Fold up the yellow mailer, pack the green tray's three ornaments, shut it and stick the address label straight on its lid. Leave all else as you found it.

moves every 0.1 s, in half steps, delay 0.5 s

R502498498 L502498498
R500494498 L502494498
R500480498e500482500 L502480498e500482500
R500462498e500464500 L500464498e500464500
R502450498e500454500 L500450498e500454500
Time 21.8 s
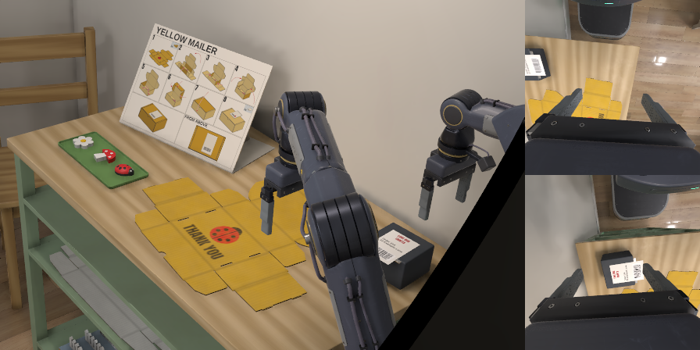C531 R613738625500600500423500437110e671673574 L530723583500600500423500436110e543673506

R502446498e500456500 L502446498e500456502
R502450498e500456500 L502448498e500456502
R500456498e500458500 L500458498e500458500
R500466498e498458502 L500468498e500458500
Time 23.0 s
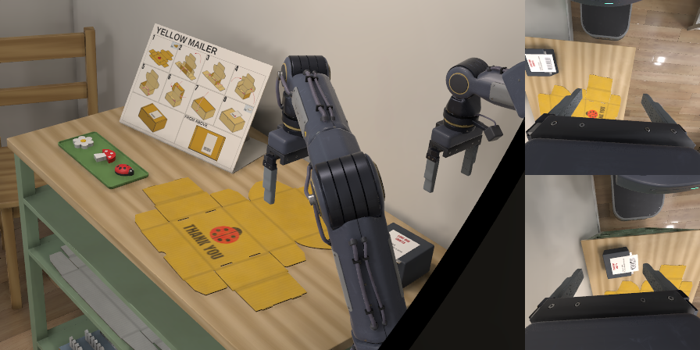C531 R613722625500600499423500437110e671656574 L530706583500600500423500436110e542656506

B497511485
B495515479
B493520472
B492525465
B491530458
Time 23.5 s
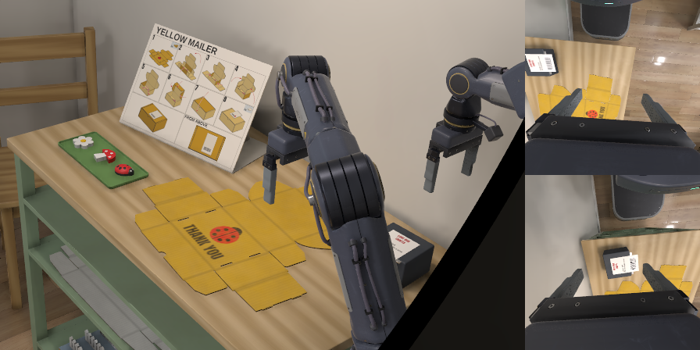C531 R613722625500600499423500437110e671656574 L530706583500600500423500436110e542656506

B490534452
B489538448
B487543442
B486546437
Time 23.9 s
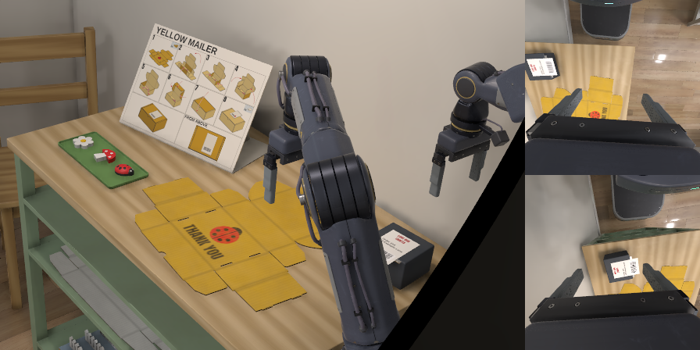C531 R616722620500600499419500442110e671656565 L531706582500600500419500441110e538656505

B486548433
B486551428
B485555424
B485557422
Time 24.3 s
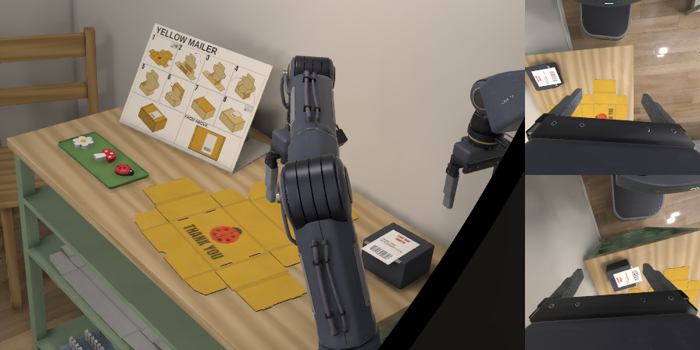C531 R622722607500600499412499453110e669656545 L532706582500600500412500453110e529656504

B484560418
B484560417
B484560416
B484562415
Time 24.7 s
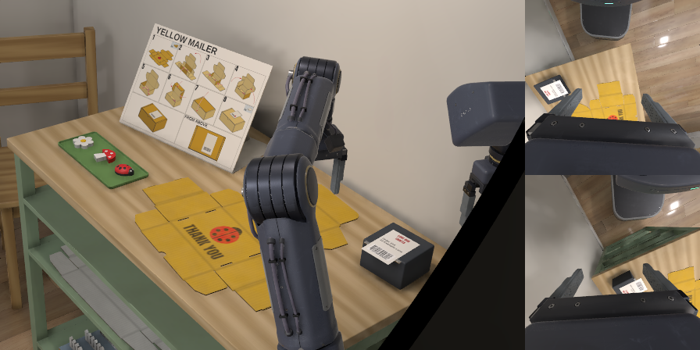C531 R628722587500600499404499472110e661656517 L535706580500600500404500471110e516656504

B483563414
B483562415
B484561415
B484561415
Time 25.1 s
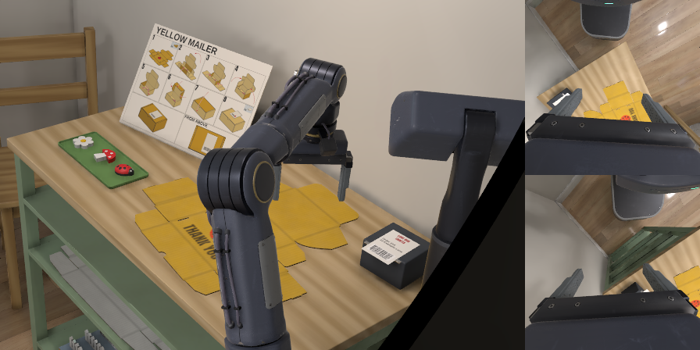C531 R629722562500600500400500496110e645656486 L536706577500600500400500495110e501656509

B484559418
B484558419
B485555424
B485554426
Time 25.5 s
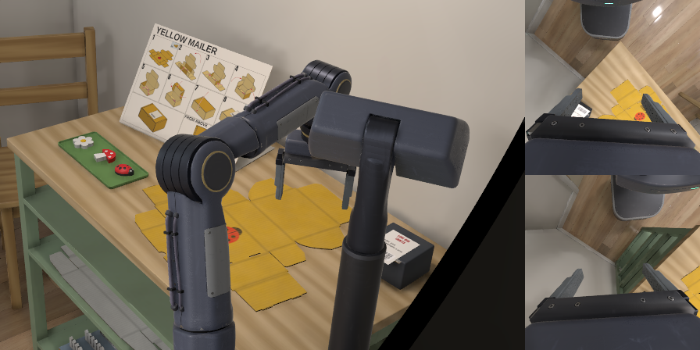C531 R623722536500600500402500521110e620656459 L538706574500600500402500521110e486656517

B485552429
B486549433
B487544439
B489540444
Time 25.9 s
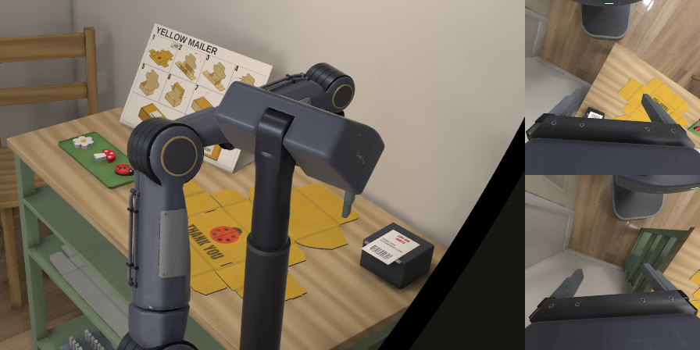C531 R612722513500600500410500544110e590656439 L539706571500600500410500544110e474656528

B489538447
B490533454
B491528461
B492524466
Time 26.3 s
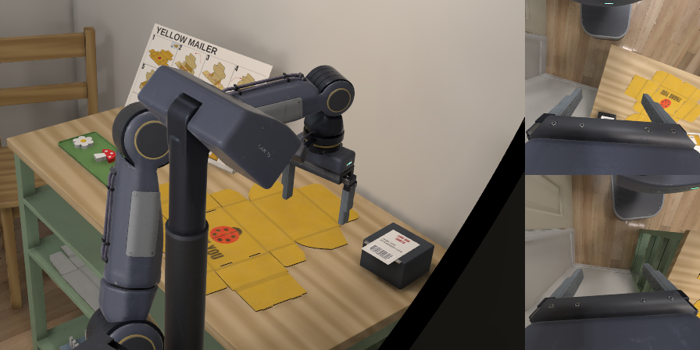C531 R598722496500600500422500563110e560656428 L538706568500600500422500562110e466656540

B494519473
B496515480
B497509487
B498505493
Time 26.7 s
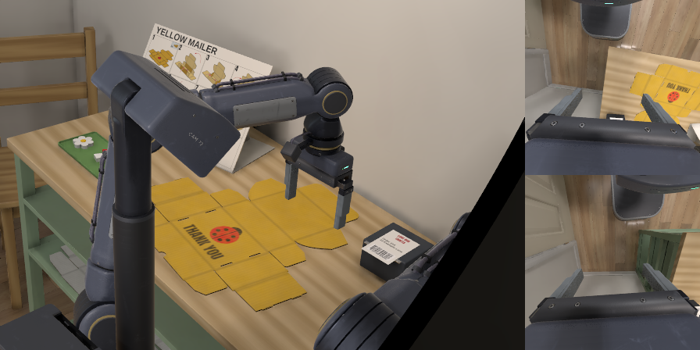C531 R586722486500600500432500574110e538656425 L538706567500600500432500573110e463656550

B499504498
B500509500
B499516501
B499525501
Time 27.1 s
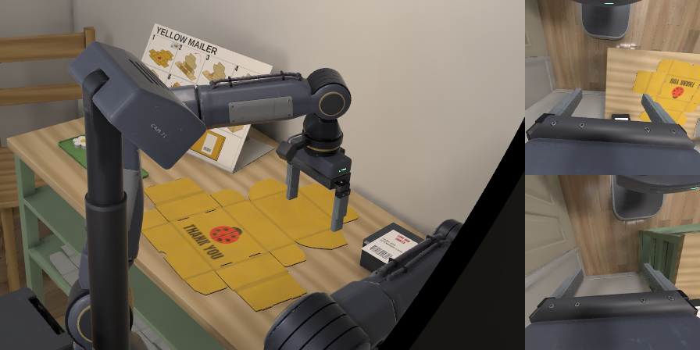C531 R579722482500600500439500579110e526656424 L538706566500600500439500579110e461656555

B499534501
B498541501
B498546501
B498552501
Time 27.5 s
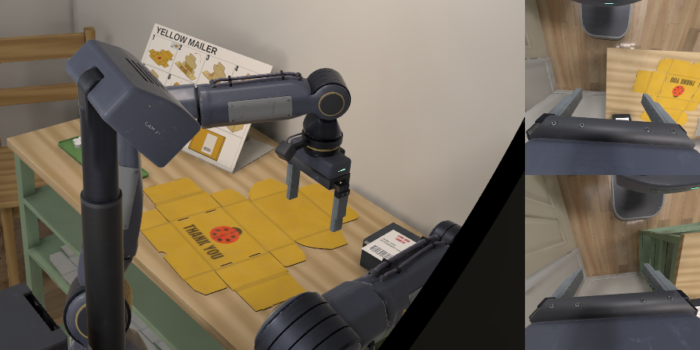C531 R577722481499600500440499580110e523656425 L538706566500600500440500580110e460656557

B497559501
B497564501
B497568501
B497569501
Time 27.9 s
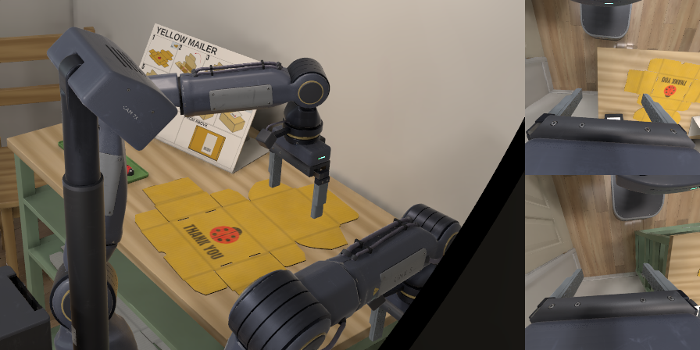C531 R568722493499600500440500580110e515656436 L528706577500600500439500579110e451656567

B497570502
B497572502
B496571501
B496571501
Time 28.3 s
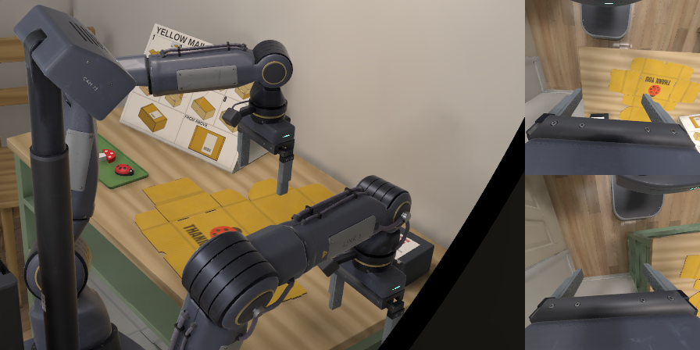C531 R553722511499600500440499580110e499656455 L513706596500600500439500579110e435656586

B497568502
B497567502
B498562501
B498559501
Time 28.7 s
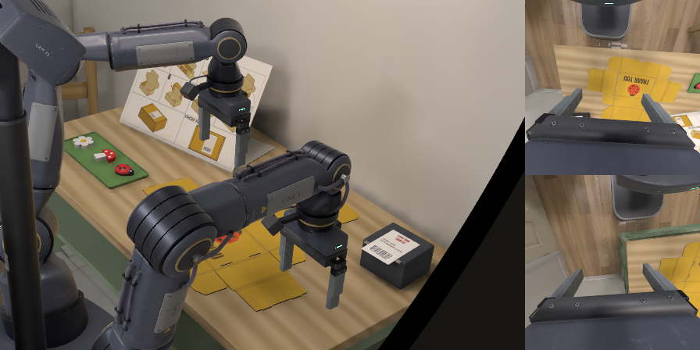C531 R533722535499600500439500579110e480656478 L493706619500600500439500579110e416656609

B498552501
B498546501
B498539501
B498531501
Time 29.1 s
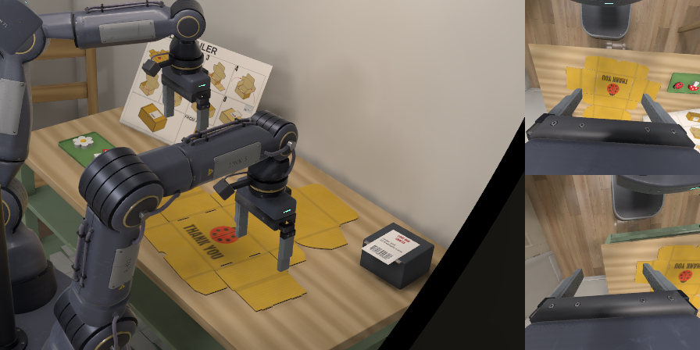C531 R514722558500600500439500579110e461656501 L473706642500600500438500579110e396656631

B499524500
B499516500
B500508500
hold
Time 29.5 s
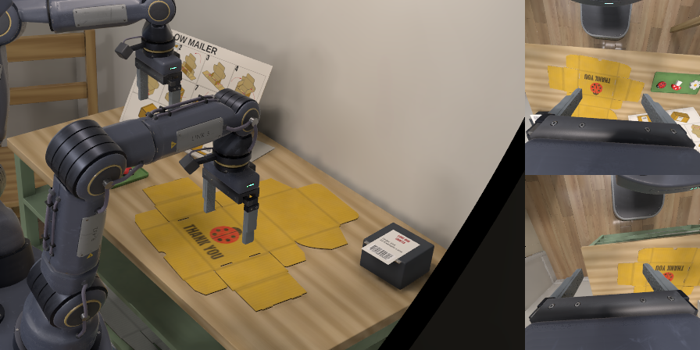C531 R499722576500600500439500579110e446656519 L458706660500600500438500579110e381656649

hold
hold
hold
R503524538498502502490 L500540482500502500460
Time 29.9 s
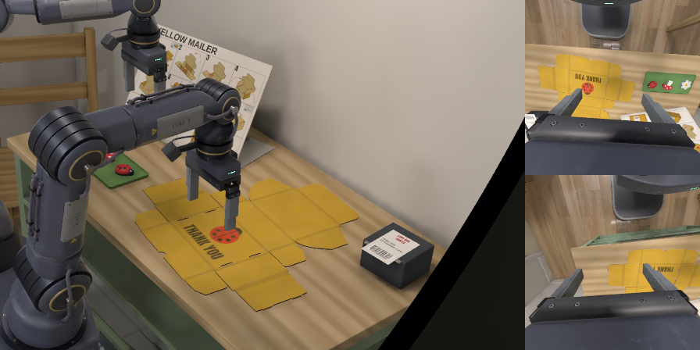C531 R492722585500600500438500579110e439656527 L450706668500600500438500579110e374656657

R511548577495502505500 L505580462
R515562597493502507500 L508598456500502500500
R514558595495504507500 L508594458500504498500
R512558593497504505500 L505594454
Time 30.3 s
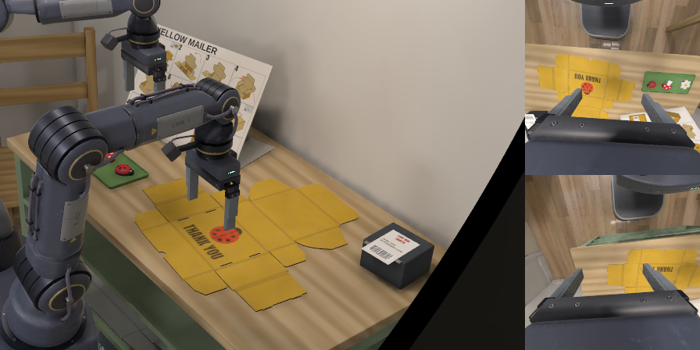C531 R492722585499600500438500579110e439656527 L451706668500600500438500579110e373656658

R512558593497502505500 L505594454500504500500
R510558594497502507500 L505596454
R512558593497504507500 L508596456500502498500
R512558593497504505500 L506596456500502498500
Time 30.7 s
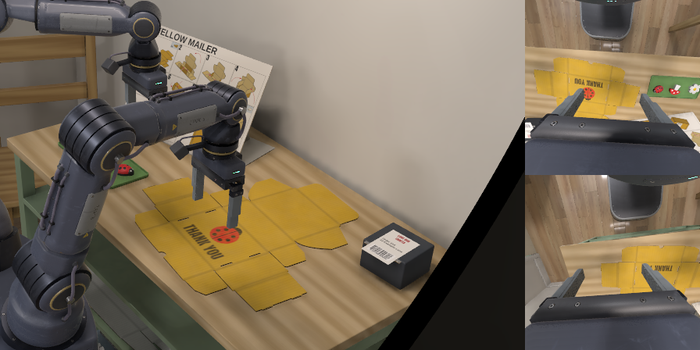C531 R494730598496600497439500580100e451657538 L452720663499600500439499579096e374656657

R514558593497502505500 L506594456500504500500
R514558595495502507500 L508596456500504500500
R514558593495502507500 L508596460
R512560593497504505500 L508594470500502498500
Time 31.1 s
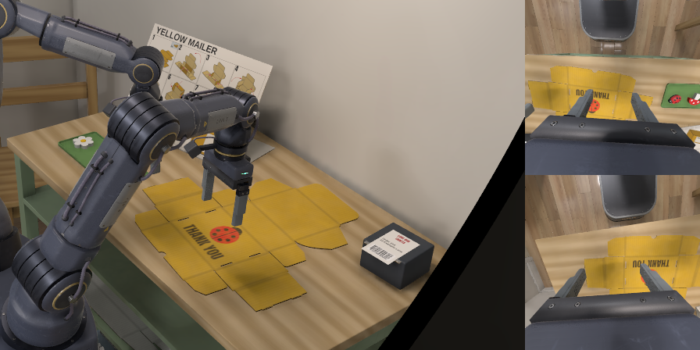C531 R497743618491599493441500581100e465663556 L454741653499600500441499581070e380657657

R512560593497504505500 L508588480
R514558593497502507500 L509572494
R513560587497502507500 L509554502
R508570562496502503500 L505528503
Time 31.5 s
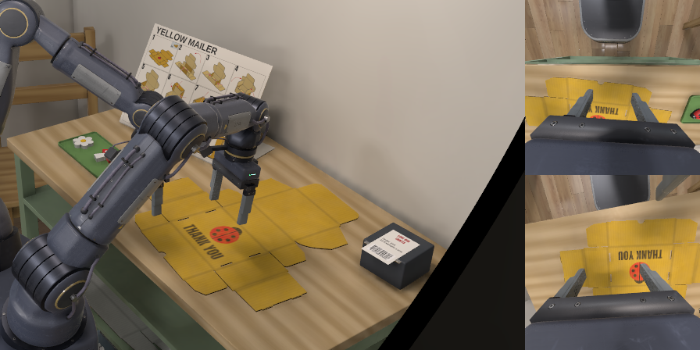C531 R500756638486598490443500582100e475674577 L456761644500600500443499582070e391660655

R503578534498502500500 L500508500
R500568512
R500552502
R499544496
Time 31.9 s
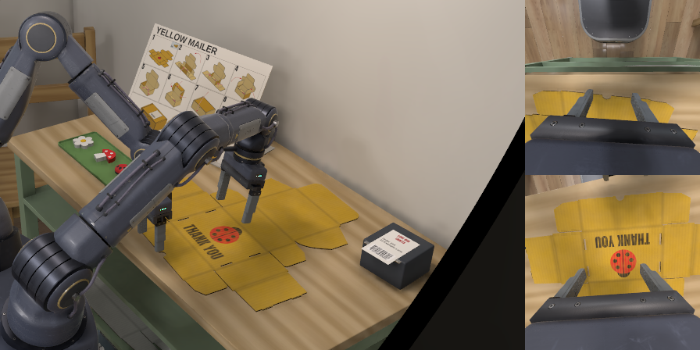C531 R503769659480597487445500583100e479693598 L458780639500600500444500583070e404666653

R497540496
R495532495
hold
R495532495
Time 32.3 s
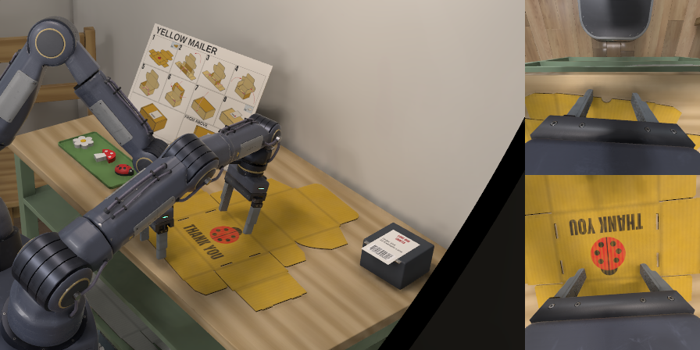C531 R504784668478596485446501584100e479710610 L458784640500600500444500583070e407668653

hold
hold
hold
hold
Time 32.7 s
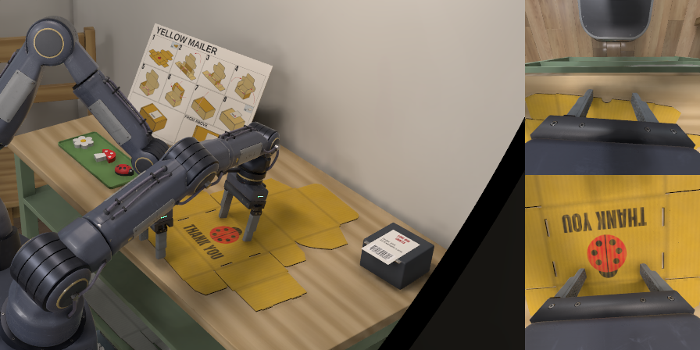C531 R504788668479597487446500584100e480711610 L458784640501600500444500583070e407668653

L500496500
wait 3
L502512502
L502524502
L502524502
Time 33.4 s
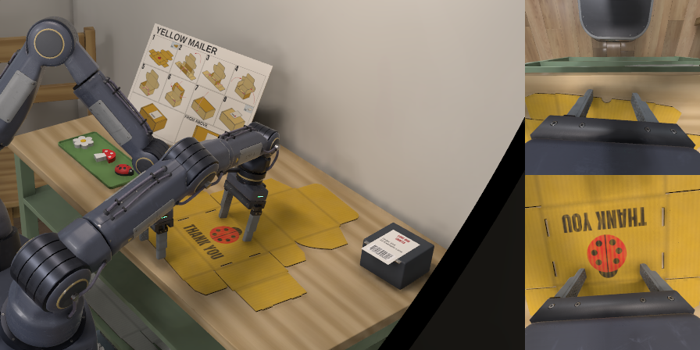C531 R504788668479597487446500584100e480711610 L458784640500600500444500583070e407668653

L502516502
L509508506
L514502509498500500500
L509498506496500499500
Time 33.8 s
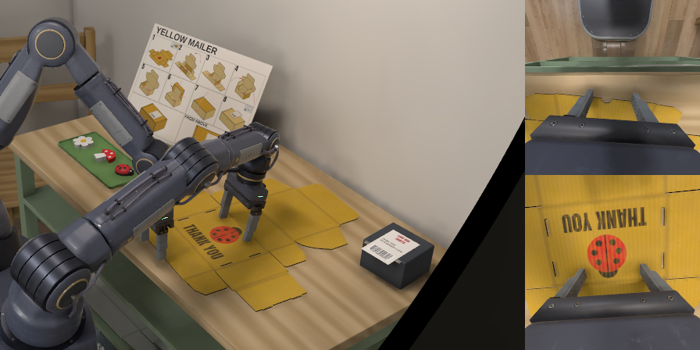C531 R504788668479597487446500584100e480711610 L459786640500600500444500583070e407669653

L509496506495500495500
L509492506490498490500
L511490506487498486500
L512492508490502490500
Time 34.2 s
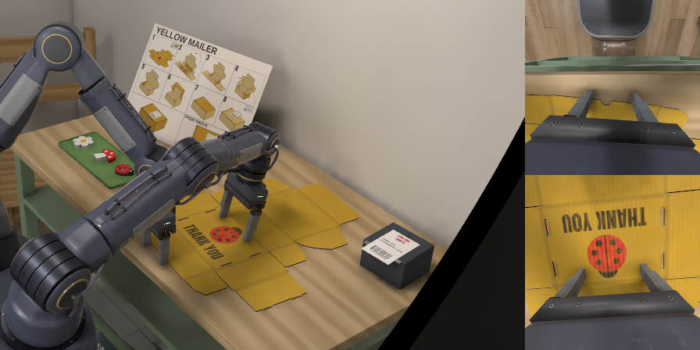C531 R504788668479597487446500584100e480711610 L460789641500600500444500583070e410671653

L510496508498506492500
L512496508509504484500
L512494508519502472500
L511492506522502465500
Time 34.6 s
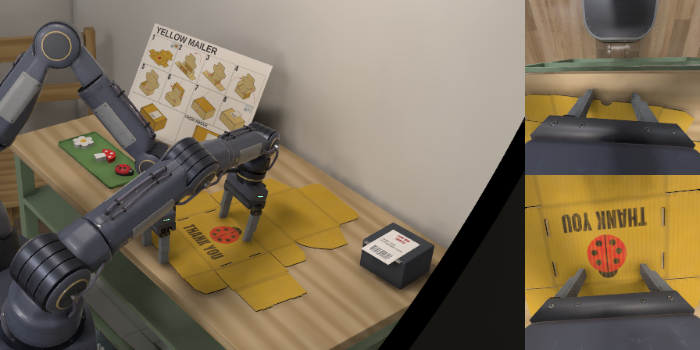C531 R504788668479597487446500584100e480712610 L460788641503600493445507583070e409671657

L511492506521502463500
L511492504521502463500
L511492504522502467500
L513494504528496476500
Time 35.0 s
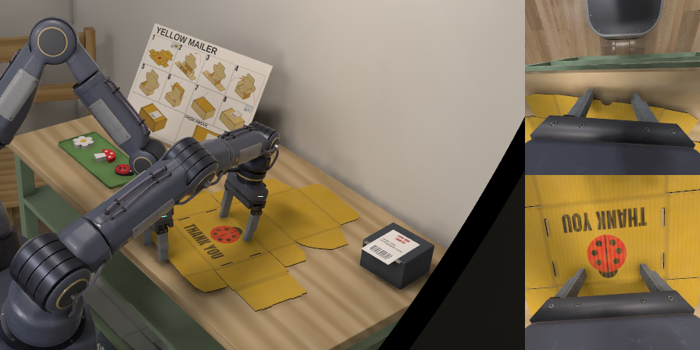C531 R504788668480597487446500584100e480711610 L460788641510599494448510585070e406670659

L515494503532488486500
L518486507527490483500
L521476512520496476500
L530468519515498475500
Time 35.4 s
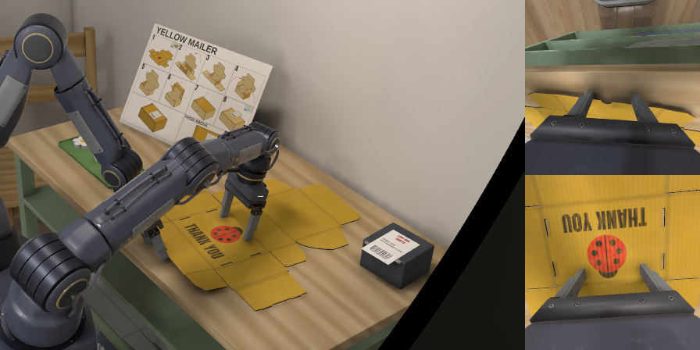C531 R505788668480597487447500585100e480712610 L461787642534594509450510586070e404664641

L537468523514498479500
R490532492 L530478519509498486500
hold
hold
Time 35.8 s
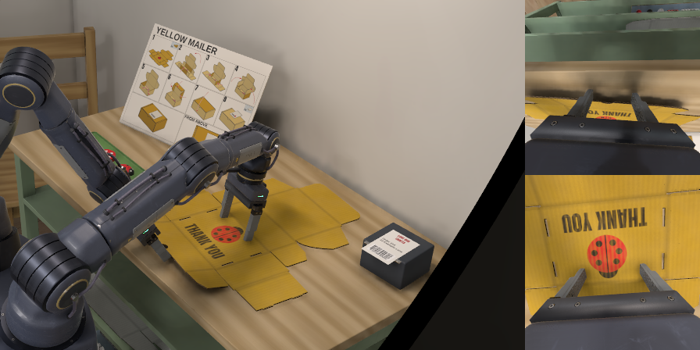C531 R505788668480597488446500584099e480712610 L462785642544585528446500584070e404667606

L505498503500500498500
hold
hold
L528482519
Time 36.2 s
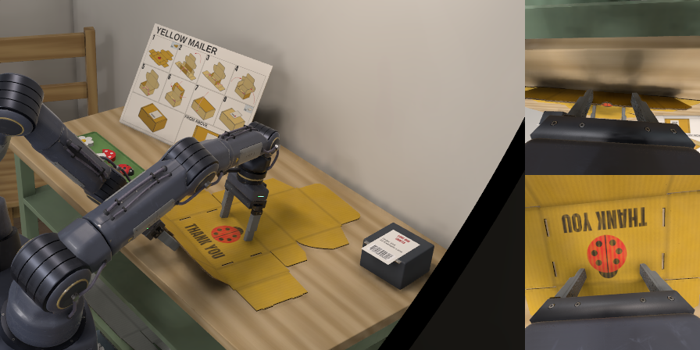C531 R505788668480597488446500584099e480711610 L467780645553577534446500584070e402673591

L556468534
L570476546
L573492549
L575502551
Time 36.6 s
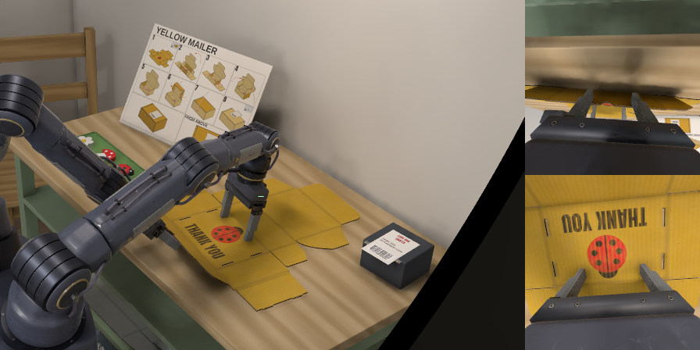C531 R505788668480597488446500584099e480711610 L467780645554577534446500584070e402674590

L572506547
L552510535
L521508514
L479488488498498502500
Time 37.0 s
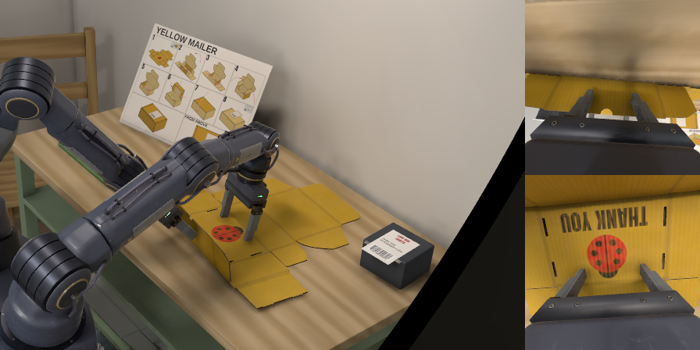C531 R505788668480597488446500584099e480711610 L478776652554577534446500584070e406670601

L450468471497500505500
L438458475489502504500
L446456492482504503500
L454456507480504504500e425450627
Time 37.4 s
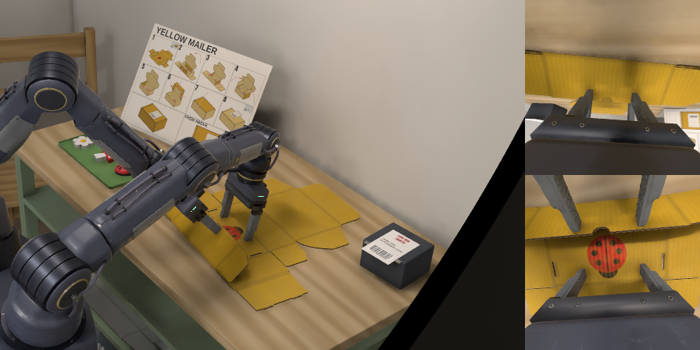C531 R505788668480597488446500584099e480711610 L489778660554577534446500584070e414672614

R494526489496498503460 L461458512481504506500e426464635
R510500478500496498460 L493470538486502513500e460494630
R531470461503494493460 L530490561492502522500
R556458442508494490460 L553514563495500525500
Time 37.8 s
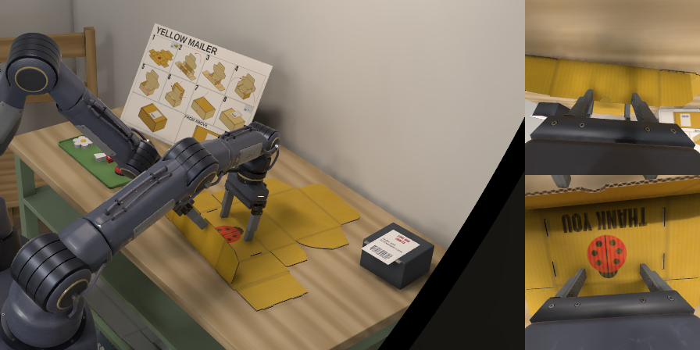C531 R505788668480597488446500584099e480712610 L480771655552580529447504585070e406665617

R566462432510494488460 L557532552497498527500
R573476425508494488460 L561550539497498527500
R573480427508494488460 L556562528496498521500
R573482427508494488460e526476436 L544570518498500513500
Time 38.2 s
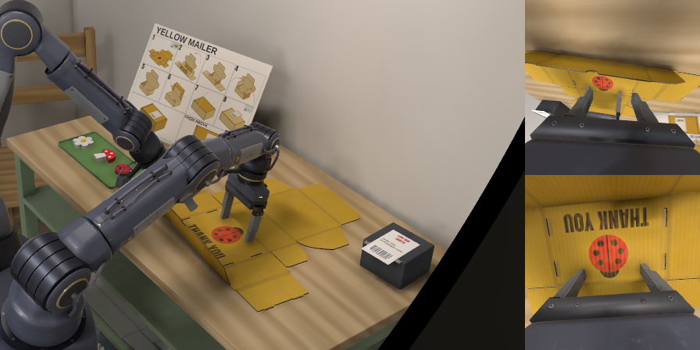C531 R507787666482597487445501584100e480710609 L476764662546587519448509585070e393658644

R570484429508494488460 L528564507
R569494434508496488465 L516554501
R564506443506496491500 L508542500
R548524464 L504536499
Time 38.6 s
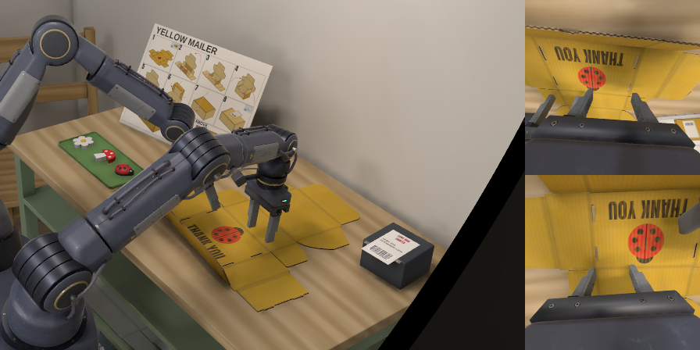C531 R521780652490599493441500581057e485698596 L489772672528595516446502584070e406669657

R530536484 L498530498
R511528496 L496524499
R504512499
hold
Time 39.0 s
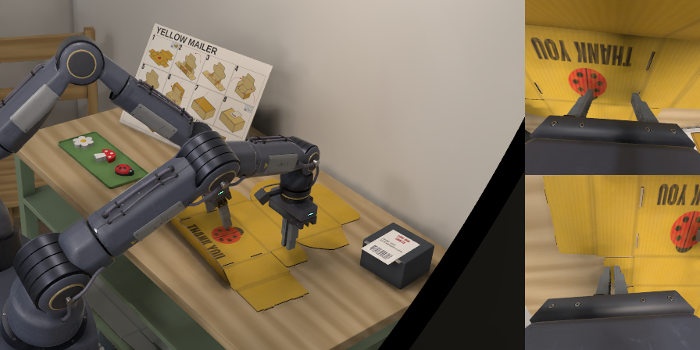C531 R537778638499600499438500579000e489693583 L495785674524596516446500584070e418680659

hold
hold
hold
hold
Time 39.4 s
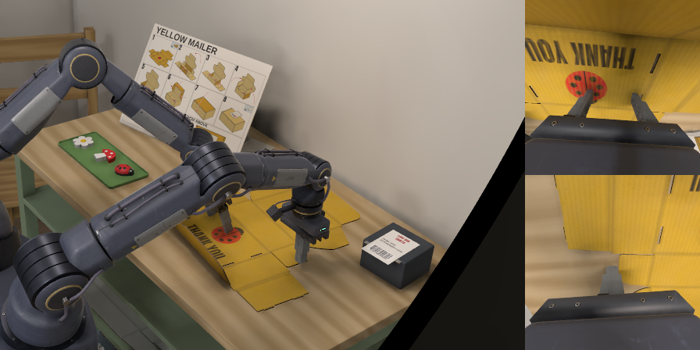C531 R542784634500600500438500578000e493697581 L495787674525595516446500584070e420682659

R498498500
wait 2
R502510500
R504522499
R502526502
R497518505
R493508507
R492500510502500498500
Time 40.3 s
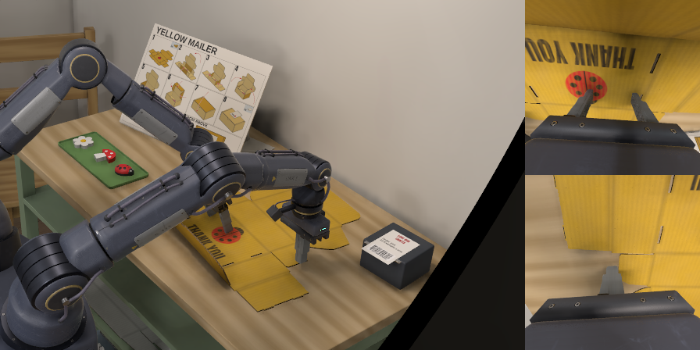C531 R542784634500600500438500578000e493697581 L495787674525595516446500584070e420682659

R494498509508500490500
R494496509515500481500
R493494507520500476500
R493494507522498475500
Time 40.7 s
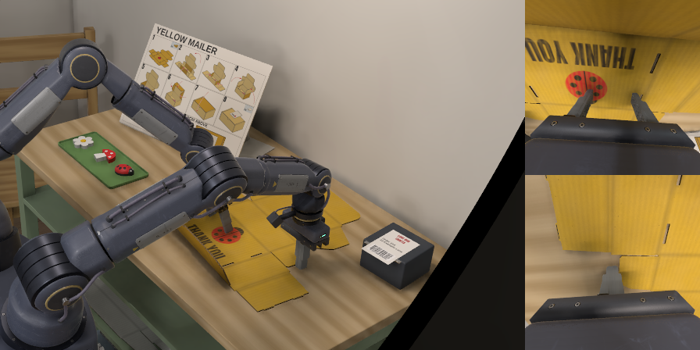C531 R543789635500600500438500578000e493700582 L495787674525595516446500584070e420682659

R491494508522498475500
R491494508522500477500
R489494508514510487500
R489496508506520497500
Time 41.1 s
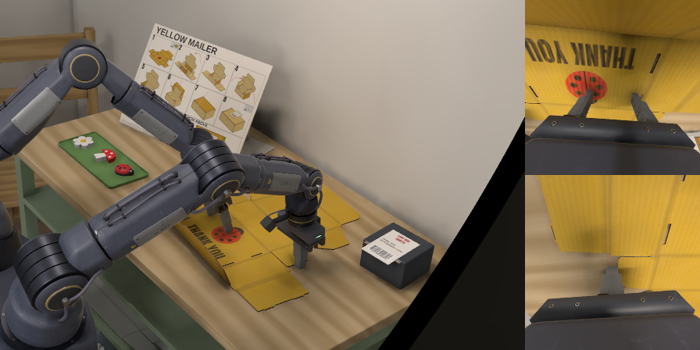C531 R542789635510599506439501579000e492696580 L495787674525595516446500584070e420682659

R489498506502524500500
R489500506505524503500
R487498509514514511500
R487496509526504519500
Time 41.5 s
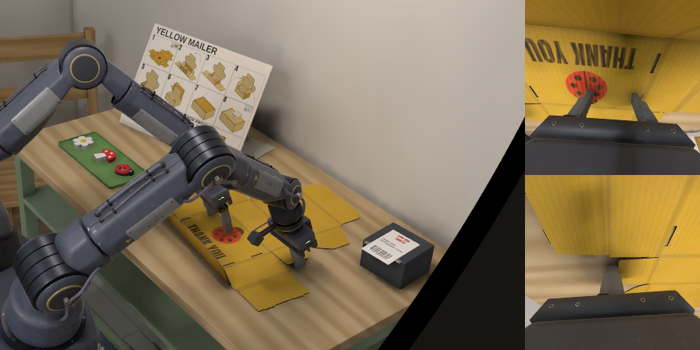C531 R542788636528594520440501580000e488686575 L496787674525595516446500584070e420682659

R488494511531500523500
R488494511533498522500
R488492511528494517500
R490492512521490512500
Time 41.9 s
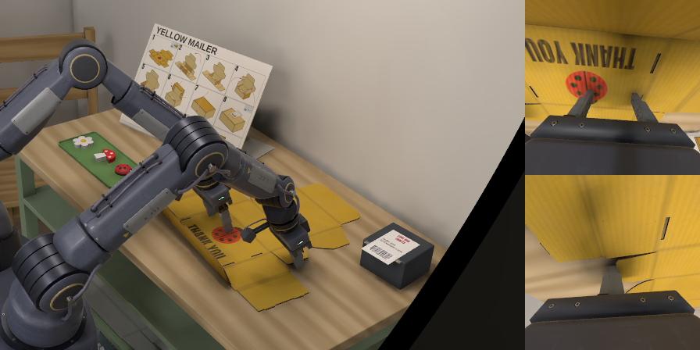C531 R542788636531593517454499589000e484684579 L496787674525595516446500584070e420682659

R488492512516488511500
R489492516516488509500
R482484524521490512500
R474472536523492514500
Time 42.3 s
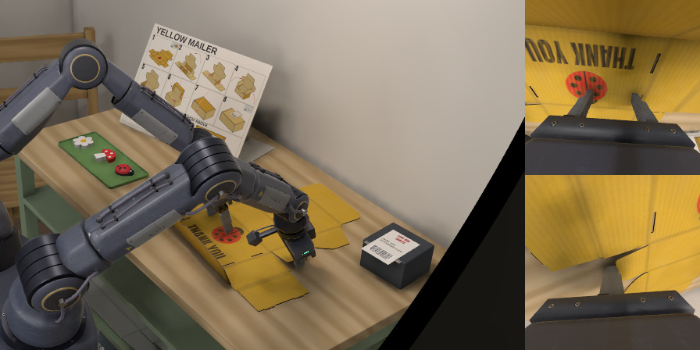C531 R542787636518591537457474586000e491687567 L496787674525595516446500584070e420682659

R465462550519494513500
R505504495498502498500 L498500502500500500500
R523518469490504492500
hold
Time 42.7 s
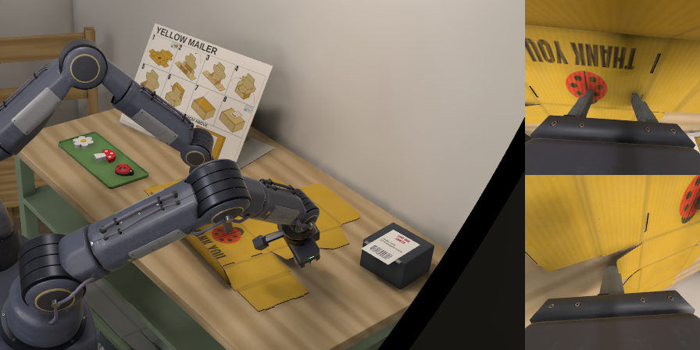C531 R541785637510587548453461579000e495692557 L496787674525595516446500584070e420682659

hold
hold
R498498498500500500536 L498506498
L498514498
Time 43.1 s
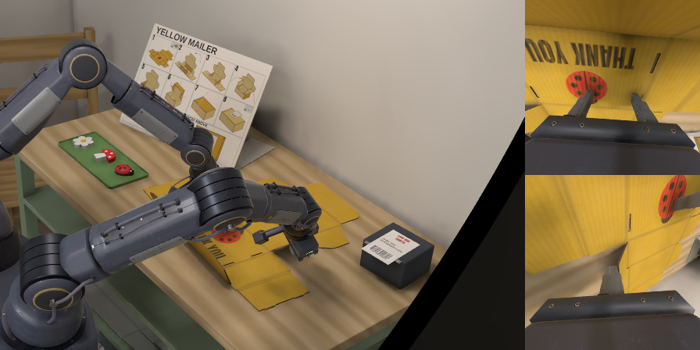C531 R541783639506585553453456577000e496694554 L495787674525595516446500584070e420682659

L498520498498498500500
R496500503500500502500 L498526498
R494500511505496505500
R490494520509494506500
R487486525511496506500
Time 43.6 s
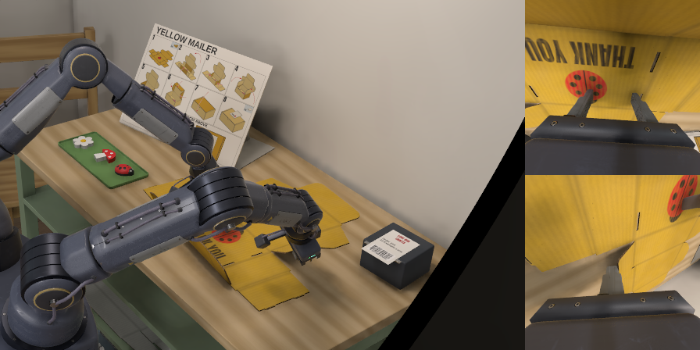C531 R541783638507585553453456577000e496693554 L496787674525595516446500584070e420682659

R483476528509498504500
R481472530505498503500
R477470537
R470480545
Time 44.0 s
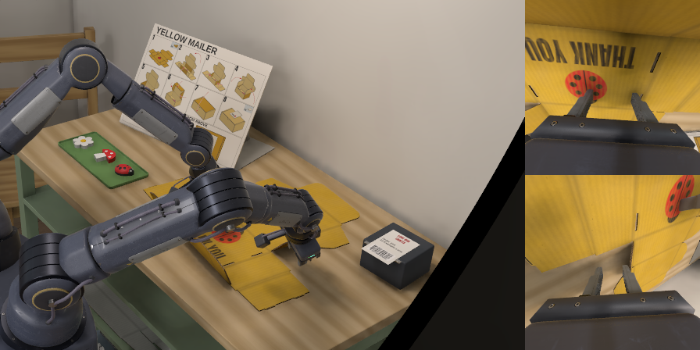C531 R540783639505584554453454576036e497694553 L496787674526595517446500584070e420682659

R463494552
R464514554
R467530551
R467534549
